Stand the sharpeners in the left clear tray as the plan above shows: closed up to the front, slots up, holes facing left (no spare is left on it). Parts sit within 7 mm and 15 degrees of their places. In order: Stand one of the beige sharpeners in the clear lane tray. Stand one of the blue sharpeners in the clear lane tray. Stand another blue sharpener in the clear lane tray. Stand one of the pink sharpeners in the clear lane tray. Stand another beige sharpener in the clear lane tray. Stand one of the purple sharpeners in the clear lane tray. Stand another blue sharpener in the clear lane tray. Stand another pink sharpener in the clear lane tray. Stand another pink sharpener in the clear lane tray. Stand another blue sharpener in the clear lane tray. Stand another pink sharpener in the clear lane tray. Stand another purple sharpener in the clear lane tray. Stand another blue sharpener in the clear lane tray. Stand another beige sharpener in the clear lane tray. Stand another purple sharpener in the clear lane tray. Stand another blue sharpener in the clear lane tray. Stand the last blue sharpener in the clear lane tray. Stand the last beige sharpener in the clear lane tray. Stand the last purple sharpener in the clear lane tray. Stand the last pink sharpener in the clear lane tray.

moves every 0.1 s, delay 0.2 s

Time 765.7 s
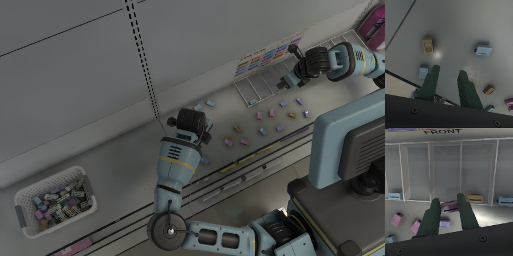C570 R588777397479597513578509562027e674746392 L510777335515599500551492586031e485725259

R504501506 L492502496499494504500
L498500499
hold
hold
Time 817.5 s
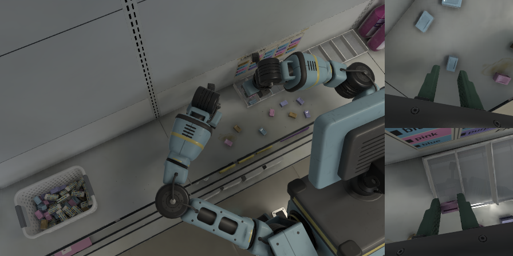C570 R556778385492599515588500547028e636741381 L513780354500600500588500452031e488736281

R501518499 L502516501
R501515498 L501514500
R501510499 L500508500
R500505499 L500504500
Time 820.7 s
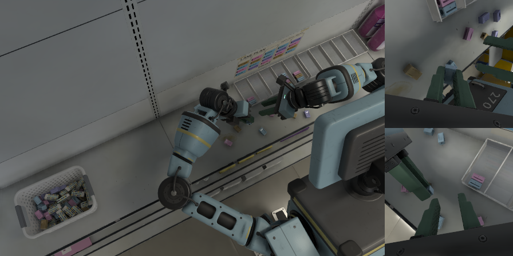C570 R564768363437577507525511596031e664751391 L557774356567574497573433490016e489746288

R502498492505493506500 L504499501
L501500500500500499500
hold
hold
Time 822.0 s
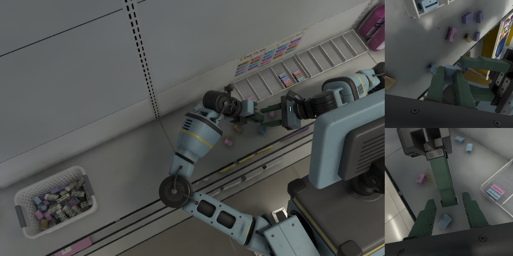C570 R563770356423564503503500600044e669758391 L564773357577564497564423497016e490750289

hold
hold
R500500500500500500481
hold
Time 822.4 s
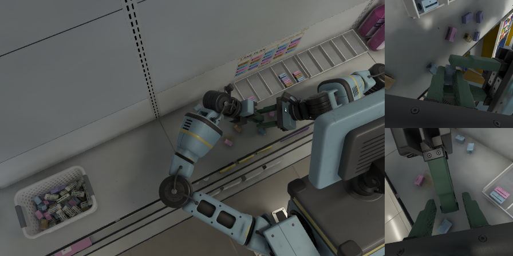C570 R560772356423564503503500600044e667759390 L564773357577564497564423497016e490750289

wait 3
R500500500500500500495
hold
hold
L500500500500500500515
hold
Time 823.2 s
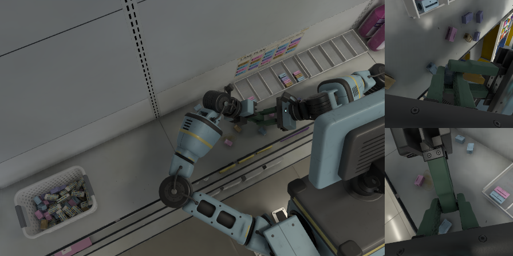C570 R560772356423564503503500600028e667759390 L564773357577564497564423497016e490750289

hold
hold
L496497500
L490492500
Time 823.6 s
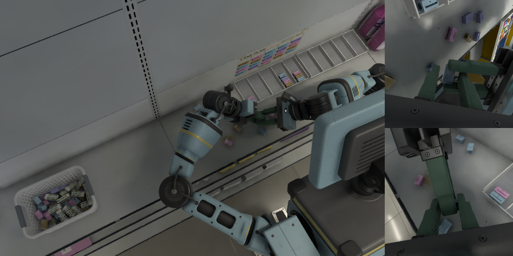C570 R560772356423564503503500600028e667759390 L564773357577564497564423497031e490750289

L482485500499499501500
L475480500
R499500504497503497500 L473483497496496505500
R498502511494508493500 L477494492491490511500
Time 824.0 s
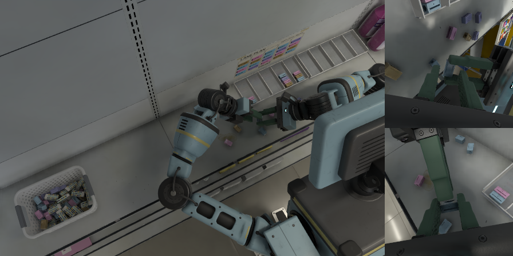C570 R560772356423564503503500600028e667759390 L559769357576565497565424498031e489748288

R497504518490514488500 L481505487487485517500
R495506525487519484500 L484512485485481520500
R494505530486523481500 L485514484485478522500e498478488
R495506531488525480500 L485515484486477522500e499478489
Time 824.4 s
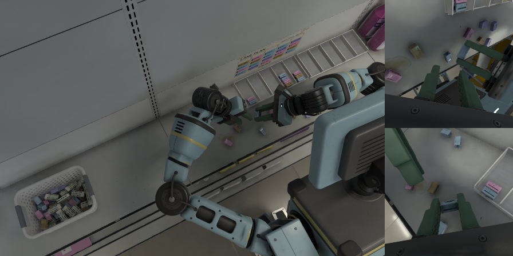C570 R559773362433574506519510598028e664757390 L549767353563578498576438519031e488742284

R495505531490527481500 L485514484489476522500
R495505531491528482500 L485514484490475522500
R495504530493528482500 L485512484493475522500
R495505530495528482500 L484512484495474522500
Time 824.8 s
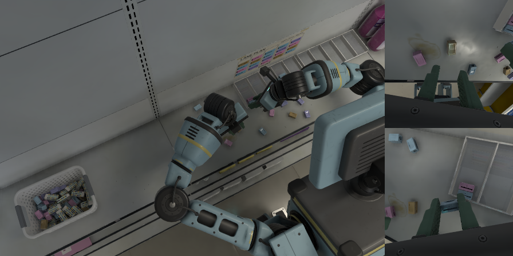C570 R557776375460591511557515580028e652749388 L543774346535594500578471555031e487733279

R496503526497525485500 L486510486497476519500
R498502518499518490500 L489508489498482514500
R499501510500509495500 L494505493499489509500
R500501504501503498500
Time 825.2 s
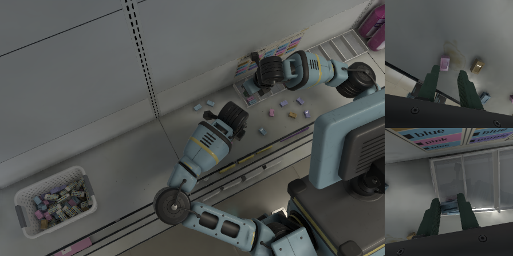C570 R555778387488598514585503552028e638742382 L536779340506600501559496581031e488728277

R500500502 L500500499500499501500
R499500500500500500500 L500500500
hold
hold
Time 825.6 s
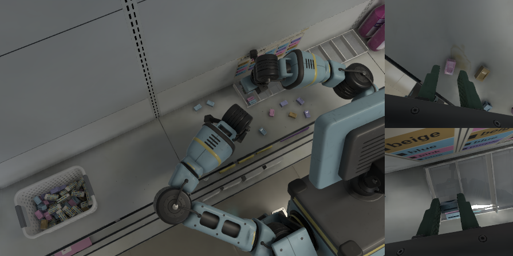C570 R555778389492598515588500547028e635741380 L535779339500600500553500585031e488726277

R500501500 L502505501
R500502499 L503511501
R500505499 L503516501e500504503
R499508498 L502518500e500503502
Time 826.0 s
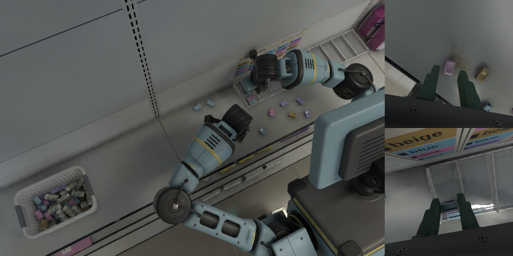C570 R555778389492599515588500547028e635741380 L536781339500600501553500585031e488727277

R500512497 L501515500
R500514497 L500510500
R501516498 L500506500
R501515499
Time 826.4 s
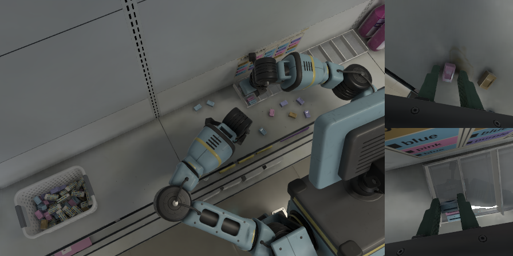C570 R554782388492599515588500547028e635743380 L536787339500600501553500585031e488728278

R501511499
R501505500
R500502500
R500501500
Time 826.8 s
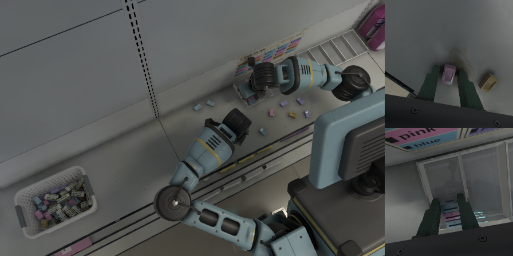C570 R555787387492599515588500547028e636746380 L536788339500600500553500585031e488729278

hold
hold
R500501500500500500510 L500500500500500500482
R500501500500500500503
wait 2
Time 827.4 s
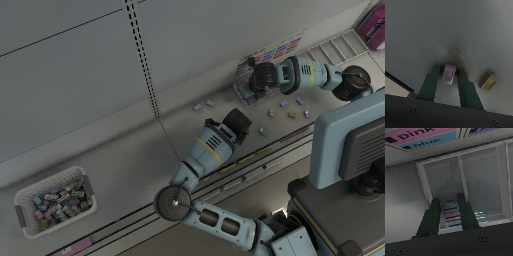C570 R555787387491598515588500547033e636746381 L536788339500600500553500585027e488729278

hold
L500500500500500500496
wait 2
R500493500 L500493500
R500486500 L500484500
R500476499 L503477502500503497500
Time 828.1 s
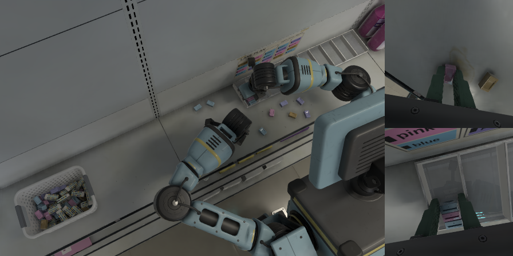C570 R555788387492599515588500547031e636746381 L536788339500600500553500585016e488729278

R500472499 L508476504500508494500
R500475500 L514483509501515488500
R500482500 L520491513502522482500
R500491501 L524496516504526478500
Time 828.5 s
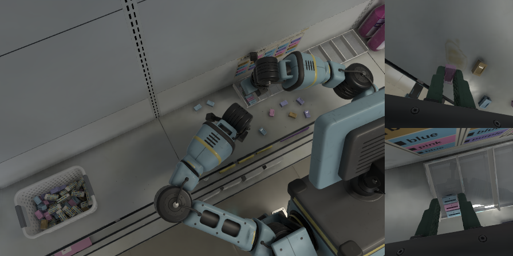C570 R555777387491598515588500547031e635741380 L539779340506600500560496580016e488727278

L525496516507526477500
L525496516510525478500
L524496516511525478500
L524496516513524478500e501520509
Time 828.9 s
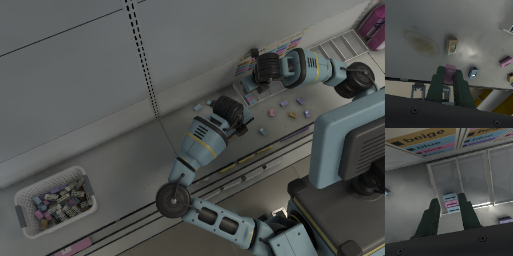C570 R555774387492599515588500547031e635739379 L549777347537593499579469553016e488733281

L524495516515522478500
L523494515516520479500
L520496513515517481500
L512497509510511487500
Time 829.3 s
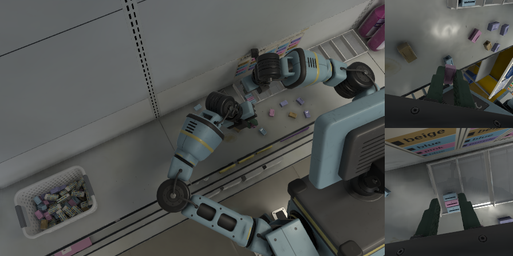C570 R555774387492598515588500547031e635738379 L559774353565576498575436516016e489742285

L506499504505505493500
L502499501
R500500499500499500500
R501499496500496502500 L500500500501500500500
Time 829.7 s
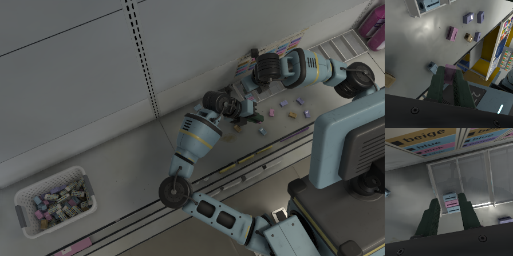C570 R555774387492599515588500547031e635738379 L564773356577564497564423498016e490750289

R503498491501491505500
R507496483502483511500
R510495476503475515500
R512493472505472518500
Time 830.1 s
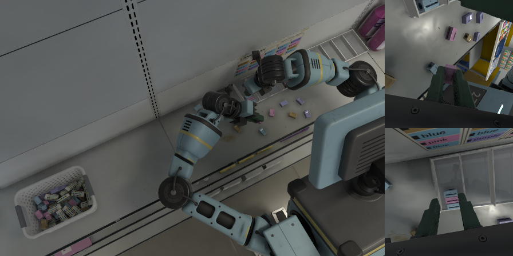C570 R556773384485598515583504556031e637739381 L564773356577564498564423497016e490750288

R511493470507471519500e537521515
R511493470509472519500
R511492470511473519500
R511491470513474519500
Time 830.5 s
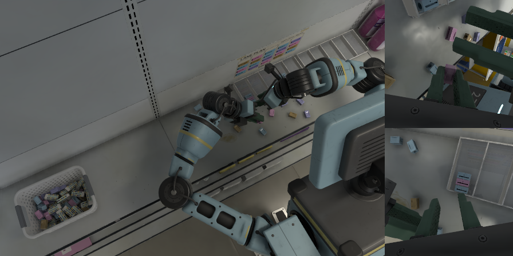C570 R560770372454588511550516585031e653746388 L564773356577564498564423497016e490750288

R511492471514476519500
R510494474512480515500
R509494476508485511500
R505496489504492505500
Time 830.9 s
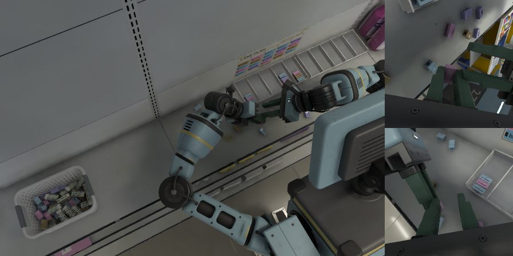C570 R565767361429570507515505599029e667754391 L566773355577564495564423495016e490750289

R501500497501497501500
hold
hold
hold
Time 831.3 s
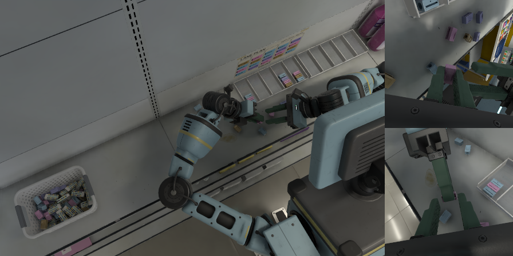C570 R567765356423564503504500600031e672756391 L564773356577564498564423497016e490750288

hold
R497503500500500500513
R492507500
R488511500
R486513500
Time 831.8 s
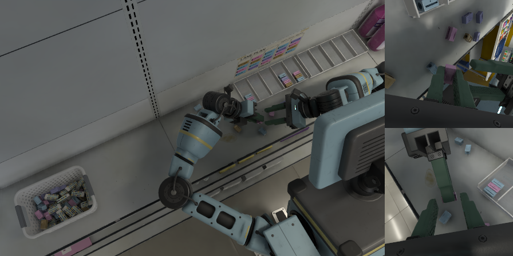C570 R566766356423564503504500600043e671757391 L564773356577564498564423497016e490750288

R488511500
R491507500
R495503501
hold
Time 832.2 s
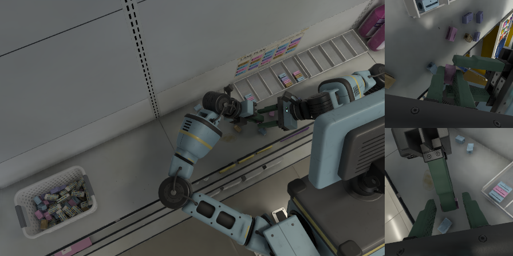C570 R560771356424564503504500600044e667759390 L564773356577564497564423497016e490750289

hold
hold
R501500500500500500481
hold
hold
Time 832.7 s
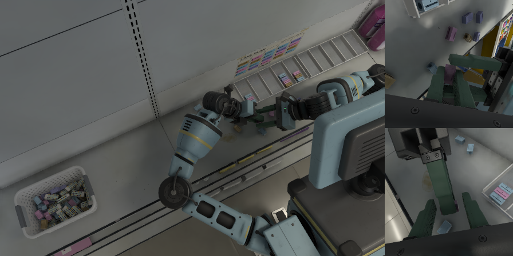C570 R560772356423564503504500600044e666760390 L564773356577564497564423497016e490750289

hold
hold
R500500500500500500495
hold
hold
L500500500500500500515
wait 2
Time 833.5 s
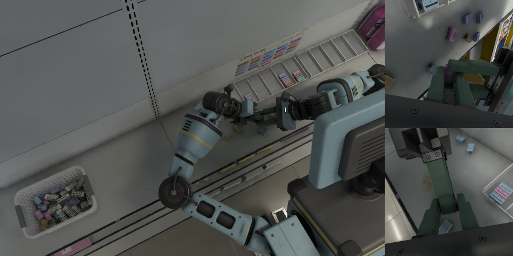C570 R560772356423564503503500600028e666760390 L564773356577564498564423497016e490750289

hold
L496496500
L489490500
L481483500501501500500
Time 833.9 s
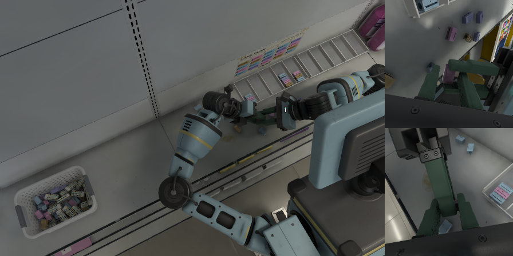C570 R560772356423564503504500600027e666760390 L564773356577564497564423497031e490750288

R500500501500501499500 L475478501504503501500
R504501508497505496500 L480481501514509502500
R510503518491511490500 L494490502528517504500
R516505529487517485500 L506498503538524507500e499503497
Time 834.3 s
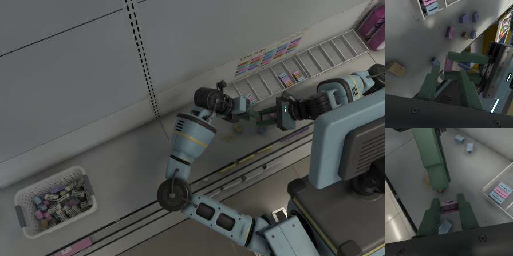C570 R560772357424565503505501600027e666760390 L556766357576565498565424491031e489748287

R520506536486523481500 L513501504542528509500e499504497
R523507540486527480500 L514502504543530511500
R523507540487528479500 L514503503543531513500
R524505540490529479500 L514502503543532514500
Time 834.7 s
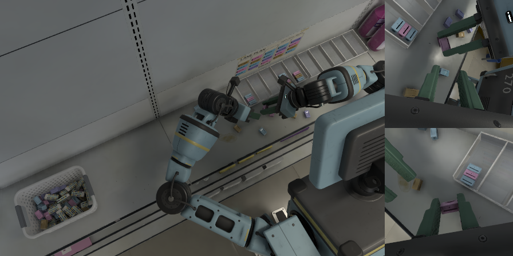C570 R567774370443582508534514593027e667755391 L558765358571570509556452432031e488748286

R524505540492530480500 L514502503542532516500
R522505538495530482500 L514502503540532518500
R520504533497526484500 L514502504539532520500e501501503
R514502523499519488500e493485498 L514502504538533521500
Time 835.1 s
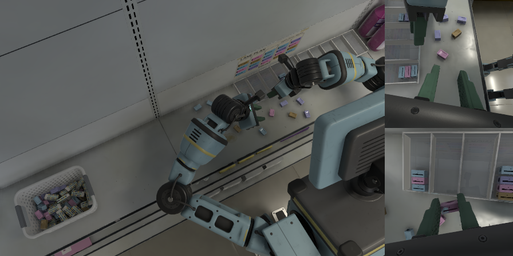C570 R577777387474596513574511566027e665748391 L564765359563573524518516403031e489752286

R507501512500509494500e498486499 L513501503536533523500
Re502490500 L513501503535533525500
R500501501500501500500 L514502503534533527500
L514501503533533529500
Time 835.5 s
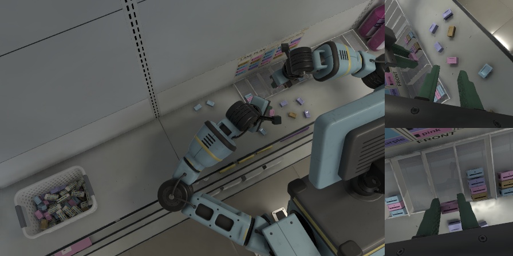C570 R582778395492599515588500548027e662742390 L570766361555575537462562431031e490752288

L513500503531533531500
R500500499 L513501503529533532500e505490510
L513502503528533533500
L512501503524529531500
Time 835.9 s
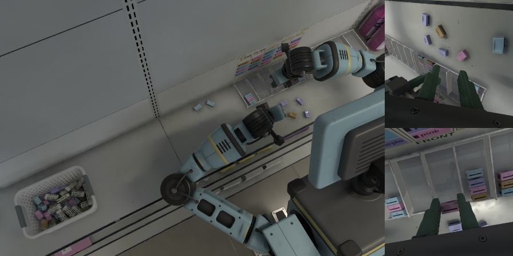C570 R582778396492599515588500547027e662741390 L576767362544575549416554493031e492752292

L509501502518522525500
L506499501511514516500
L502500500505506507500
hold
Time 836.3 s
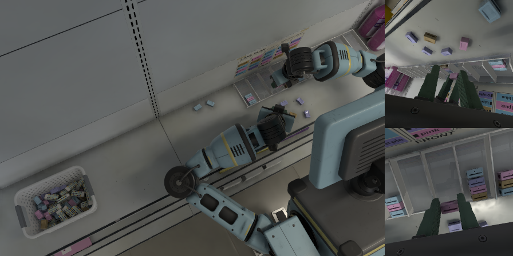C570 R582778395492599515588500547027e662741390 L581767363535573559409512540031e494747297

hold
hold
R500504500
R500508499
R501514498
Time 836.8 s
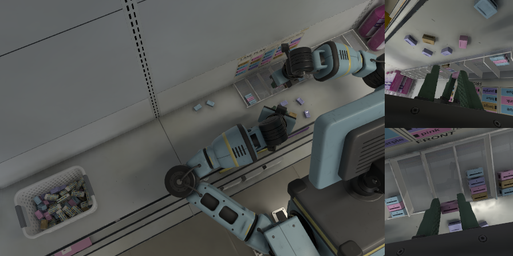C570 R582778395492599515588500547027e662741390 L581767363534573560410508543031e495747297

R501517498
R501517498
R501514498
R500510498
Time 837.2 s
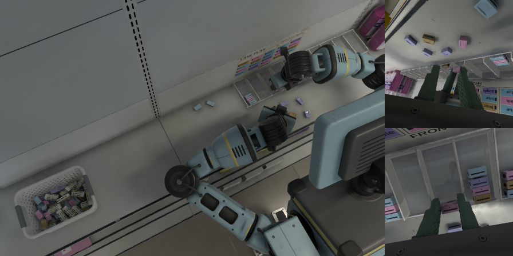C570 R582783395492599515588500547027e663744391 L581767363534573559410508542031e495747297

R500506499
hold
hold
R500502500500500499510
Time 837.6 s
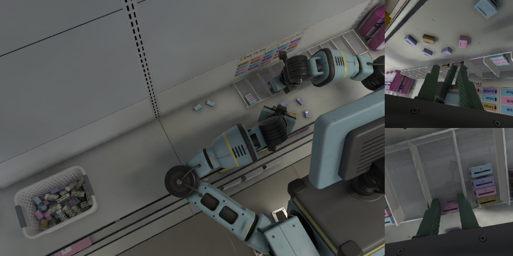C570 R583787394491598515588500547028e664746391 L581767363534573559410508542031e495747297

R500502500500500499503
R500501500
hold
hold
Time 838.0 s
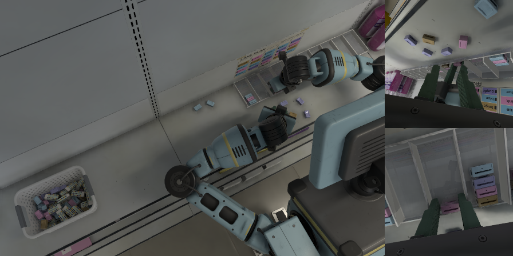C570 R583788394492599515588500547030e663747391 L581767363534573559410508542031e495747297

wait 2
R500493500 L500500500500500500513
R500485500
R500476500
R502471499500499500500
